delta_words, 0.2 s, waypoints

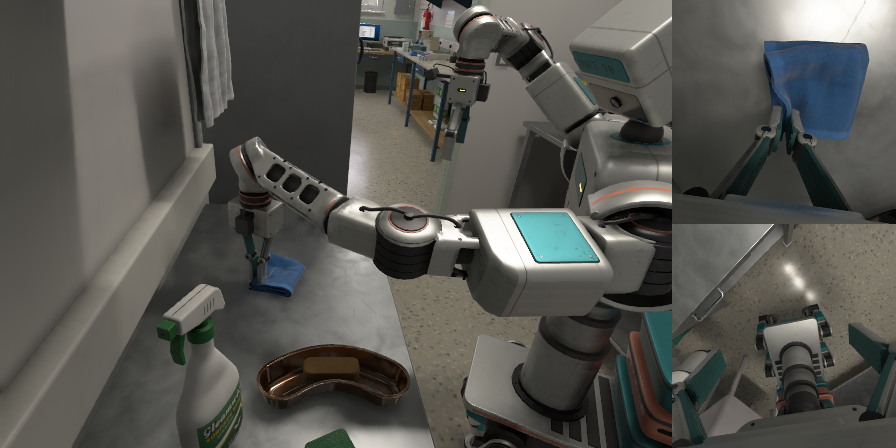R 302 299 954, 0 100 0, 43 0 90, 144. L -144 543 748, 0 100 0, 91 0 -42, 6. Camera 1474, 3 48 88, 100 -6 0

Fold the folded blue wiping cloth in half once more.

R right 0 open 1 L right 1 up 5 tipaway 0 close 1
